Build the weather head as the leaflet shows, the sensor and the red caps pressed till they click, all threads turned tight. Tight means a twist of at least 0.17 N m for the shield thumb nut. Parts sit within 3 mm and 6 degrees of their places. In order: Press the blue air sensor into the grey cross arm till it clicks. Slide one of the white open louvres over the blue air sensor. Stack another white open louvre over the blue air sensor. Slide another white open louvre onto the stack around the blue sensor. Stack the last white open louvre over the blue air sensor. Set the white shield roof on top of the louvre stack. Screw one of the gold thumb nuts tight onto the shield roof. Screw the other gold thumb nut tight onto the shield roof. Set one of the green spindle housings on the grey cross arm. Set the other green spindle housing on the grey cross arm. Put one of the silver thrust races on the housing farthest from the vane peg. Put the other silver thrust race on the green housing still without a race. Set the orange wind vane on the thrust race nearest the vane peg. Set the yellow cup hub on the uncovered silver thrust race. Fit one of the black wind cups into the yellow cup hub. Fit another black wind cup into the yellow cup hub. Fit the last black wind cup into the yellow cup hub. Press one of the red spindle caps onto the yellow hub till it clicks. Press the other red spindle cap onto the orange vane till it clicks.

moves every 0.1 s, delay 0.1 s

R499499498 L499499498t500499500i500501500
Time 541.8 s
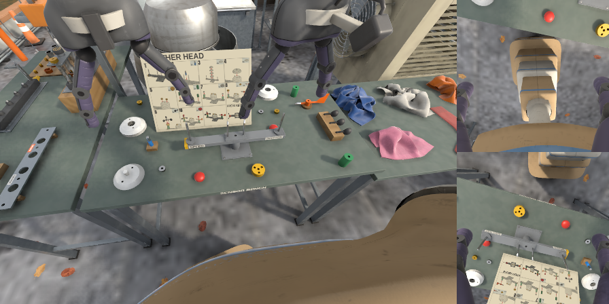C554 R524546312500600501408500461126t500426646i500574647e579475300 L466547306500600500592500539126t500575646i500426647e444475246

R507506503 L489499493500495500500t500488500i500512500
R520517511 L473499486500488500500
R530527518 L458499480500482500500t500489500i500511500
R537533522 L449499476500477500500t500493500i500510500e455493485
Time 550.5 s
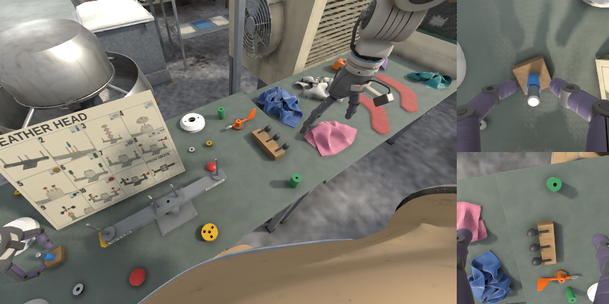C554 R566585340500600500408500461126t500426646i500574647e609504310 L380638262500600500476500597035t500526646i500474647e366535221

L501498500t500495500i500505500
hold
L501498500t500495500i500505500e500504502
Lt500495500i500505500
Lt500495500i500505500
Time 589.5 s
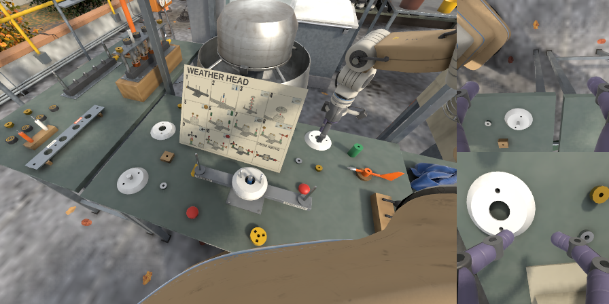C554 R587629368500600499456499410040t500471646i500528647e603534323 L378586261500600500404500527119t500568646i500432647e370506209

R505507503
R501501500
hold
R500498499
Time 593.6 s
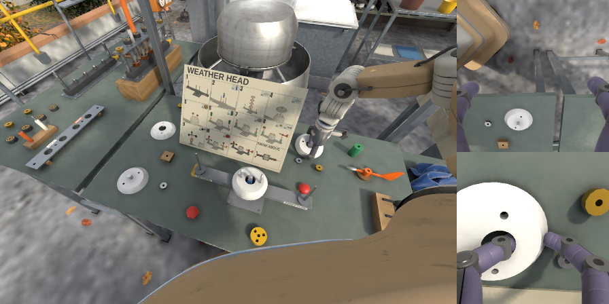C554 R578645358500600500473500404016t500483644i500516645e603541323 L378586261500600500404500527119t500568646i500432647e370506209

R500488499i500487496
R500479499
R498466498501500501500t500509497i500487495
R496451496503500501500
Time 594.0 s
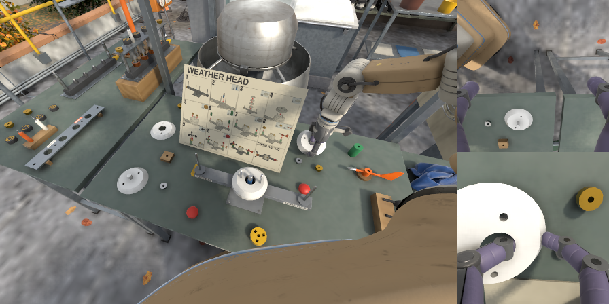C554 R578639358500600500473500404014t500484644i500515645e605539322 L378586261500600500404500527119t500568646i500432647e370506209

R495441494504500502500
R494435494504500503500
R494433494504499503500e513474486
R493433493504499502500e507466488
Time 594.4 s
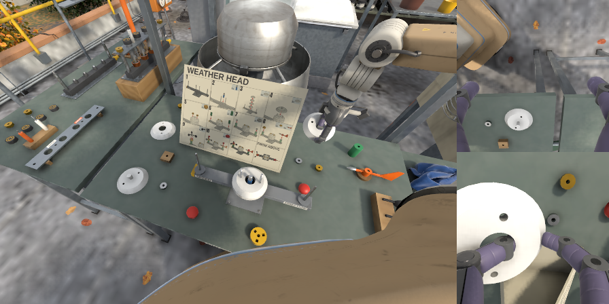C554 R576613356496600507473506404014t500484644i500515645e613530316 L378585261500600500404500527119t500568646i500432647e370506209

R493435493504500502500e504465488
R493433494504500502500e502464487
R492442492501499501500e494462491
R488453489496499499500e484459497
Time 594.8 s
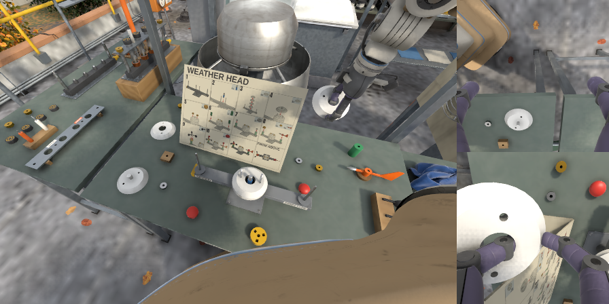C554 R573586354492599514473512404014t500484644i500515645e617517309 L378586261500600500404500527119t500568646i500432647e370506209

R481472485490499498500e473464507
R474490482484498496500e463470515
R468503477483497496500e460478518
R461511470485497498500e465490518
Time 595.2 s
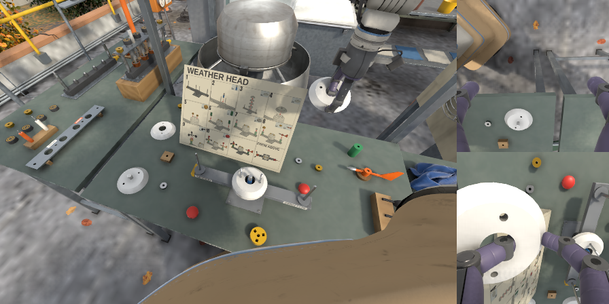C554 R564577347497600497476497403014t500484644i500515645e607502311 L378586261500600500404500527119t500568646i500432647e370506210

R458517465488497500500e473501518
R456523463490497502500e476509519
R455526463491497503500e476515520
R454527463491497503500
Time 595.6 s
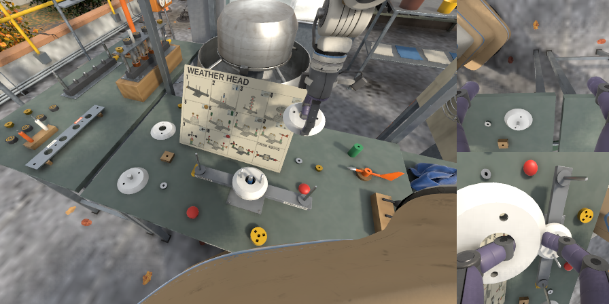C554 R546586332499598481480481404014t500484644i500515645e594500318 L378586261500600500404500527119t500568646i500432647e370506209

R453527463491497504500
R454526463492497504500
R457525465493497504500
R462522470494498504500
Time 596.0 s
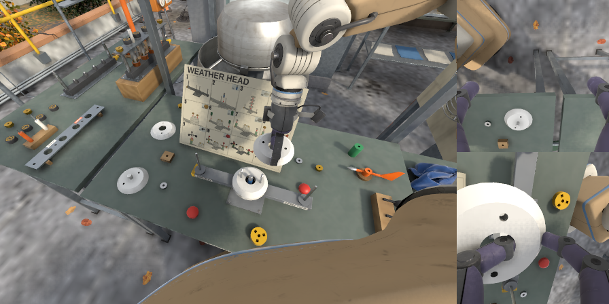C554 R527597315498595468486468406014t500484644i500515645e581508326 L378585261500600500404500527119t500568646i500432647e371506209

R472519477495499503500
R483517486497499502500
R493512493
hold
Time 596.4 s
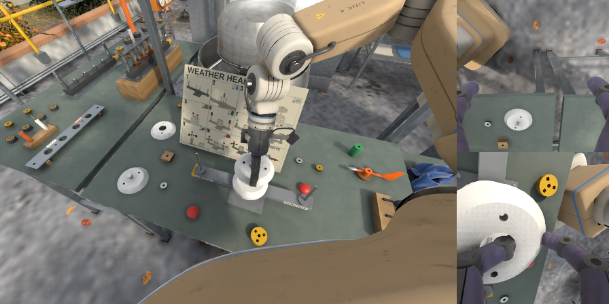C554 R516606307497593462489462408014t500484644i500515645e570515330 L378586261500600500404500527119t500568646i500432647e371506209

R501500499
hold
R501499499500500501500
hold
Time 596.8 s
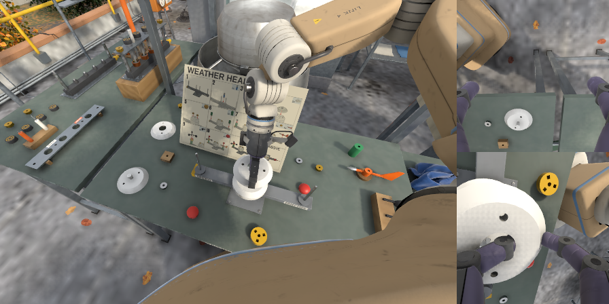C554 R516607307496593462489462408014t500484644i500515645e569517331 L378586261500600500404500527119t500568646i500432647e371506209

R501499500
hold
R502501501501498500500
R502502501501497500500
R502502500
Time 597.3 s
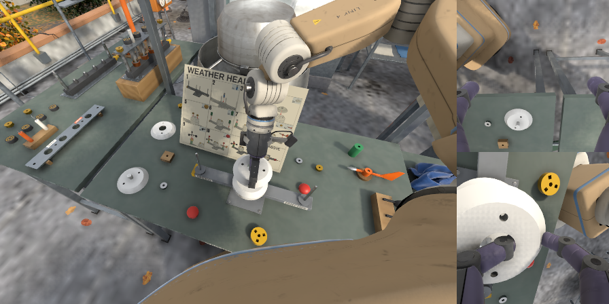C554 R516607307496593463491462408014t500484644i500515645e569517331 L378586261500600500404500527119t500568646i500432647e371506209

R501503499
R501505499e495500500
R501508499e495502501
R502512499
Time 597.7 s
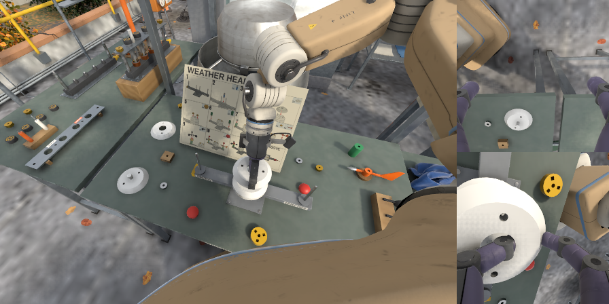C554 R516609307496593463492463408014t500484644i500515645e568517331 L378586261500600500404500527119t500568646i500432647e371506209

R502513499
R501511500
R501507499
hold
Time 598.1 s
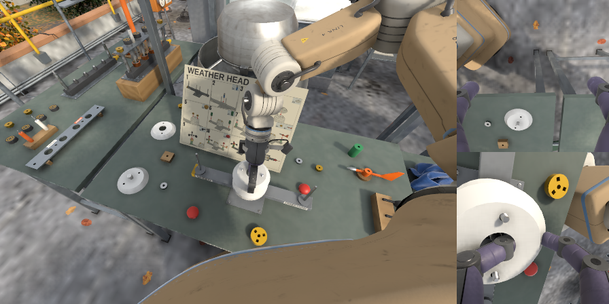C554 R516615307496593462492462408014t500484644i500515645e567521331 L378586261500600500404500527119t500568646i500432647e371506209

R502500499
hold
hold
Rt500505499i500493498 L488498504t500489500i500512500
Rt500501500i500499500 L475498509
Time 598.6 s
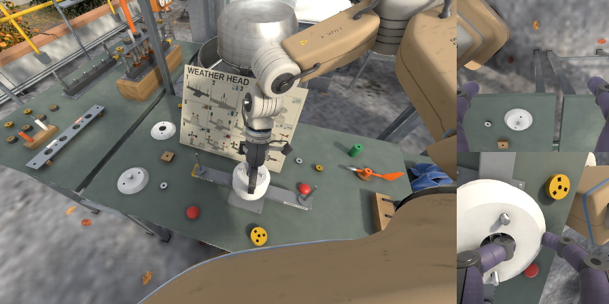C554 R516616307496593463492462408014t500484644i500515645e567521332 L378586261500600500404500527119t500568646i500432647e371506209

Rt500498500i500502500 L470499510t500490500i500511500
Rt500497500i500503500 L473499509500501501500t500494500i500511500
Rt500498499 L479498507t500495500i500512500
L486498505t500495500i500512500
